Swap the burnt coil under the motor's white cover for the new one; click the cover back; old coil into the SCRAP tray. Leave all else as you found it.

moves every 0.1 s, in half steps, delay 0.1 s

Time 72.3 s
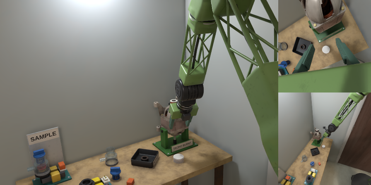C519 R535646547488587549597500524067e556489462

R495590461
R494586469500498500500
R495576481
R498554494
R498530501
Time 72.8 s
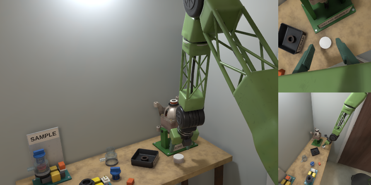C519 R534668539487586549597500525067e551503474

R498514501
hold
hold
hold
R498512504
R497526510
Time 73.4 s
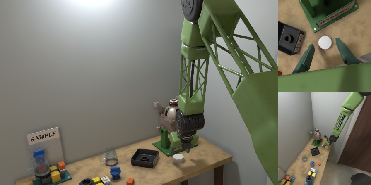C519 R533672539487586549597500525067e550506477

R497534512
R497532510
R497526510
R498522507
hold
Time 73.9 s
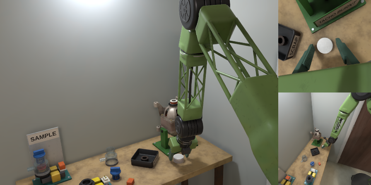C519 R533680542487587549597500525067e548513482

R500502500
R500498500500500500468
hold
R500500500
hold
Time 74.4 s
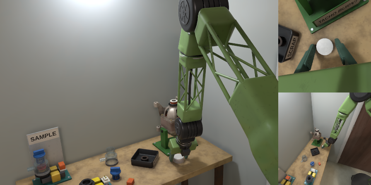C519 R533681542488587549597500525055e548514483

hold
hold
hold
hold
R502470499
R503438498
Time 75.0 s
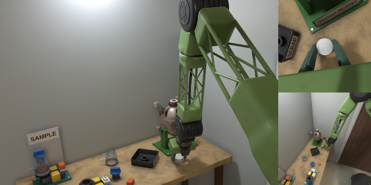C519 R533681542487587548597500525046e548514483

R507410502
R507400512
R506394518498502501500
R505392524
R506396531500502500500
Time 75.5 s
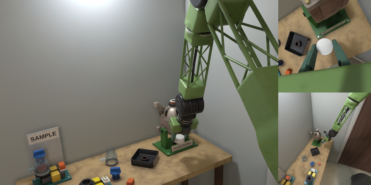C519 R534654545487587548597500524046e553496469

R507398535
R505400542500502500500
R503404550
R499412561500502500500
R498426572
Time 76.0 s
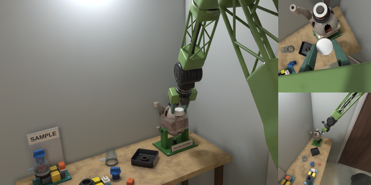C519 R535626557489587548597500523046e559483455

R493452583
R490478586
R490502569
R492510542
R496506518
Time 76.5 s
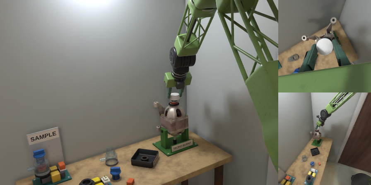C519 R533618577489587548597500522046e559487460

R499504506
hold
hold
R500512500
R499522498
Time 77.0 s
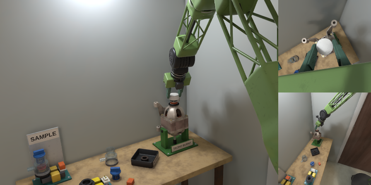C519 R533619578489587548597500522046e559488462

R498526501
R500520500
R500516500
R500516500
R500514500
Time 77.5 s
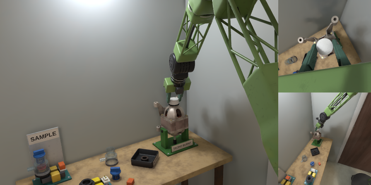C519 R533625578489587549597500522046e558491465

R500520500
R500522500
hold
hold
R500510500
R500502500
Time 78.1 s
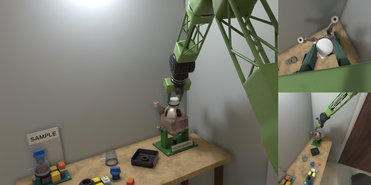C519 R533625578489586550597500522046e558491465

R500500500
hold
hold
R500500500500502500512
hold
hold
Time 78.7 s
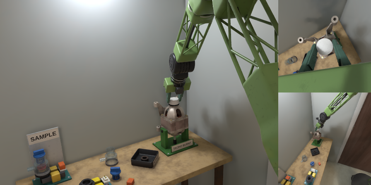C519 R533625578489587549598500522050e558491465

hold
R500492503
R499480506
R499472506
R499476506
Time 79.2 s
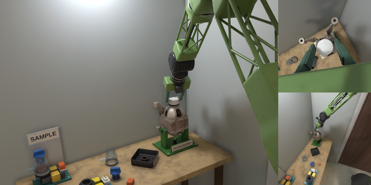C519 R533623579489587549598500521058e558490464

R499486506
R500494503
hold
R500500500500500500460
R500502500500500500460
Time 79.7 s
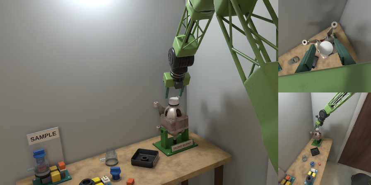C519 R532619580489587549598500521058e558489463

R500500500500500500461
hold
R500500500
hold
hold
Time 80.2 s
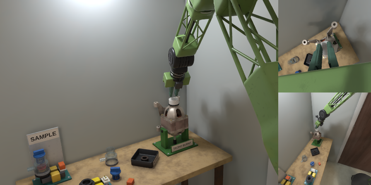C519 R532619580489587549598500521016e558489463

hold
R500510500
R500520500
R500520503
R500514500
R500516500
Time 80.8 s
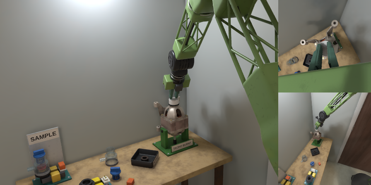C519 R532622580489587549598500521016e558490464

R500522500
R500528500
R500534500
R500538500
R500544500
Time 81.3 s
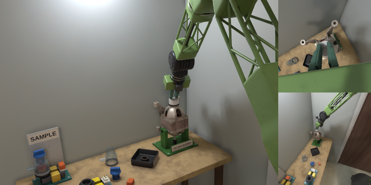C519 R532622580489586550598500521016e558491464

hold
hold
R500520500
R500496497
R503466485
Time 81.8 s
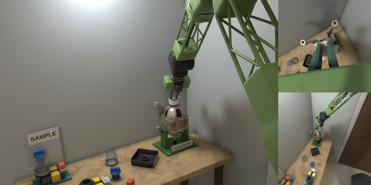C519 R532622580489586550598500521016e558491464

R508434471500500500534
R510428460
R510444457
R506462465
R505474476
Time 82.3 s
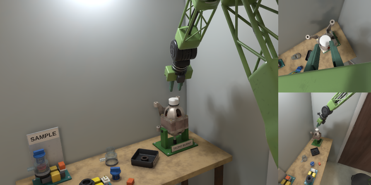C519 R534610573489586549598500521029e561481453

R503492490
hold
R500502500
hold
R500500500
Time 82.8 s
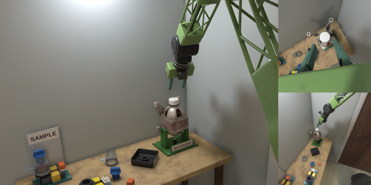C519 R535605569489586549598500521050e561478450

hold
hold
hold
hold
hold
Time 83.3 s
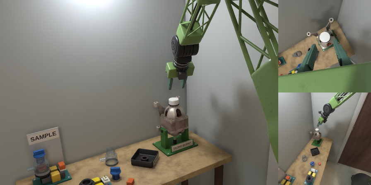C519 R535605569489586549598500521050e561478450

done
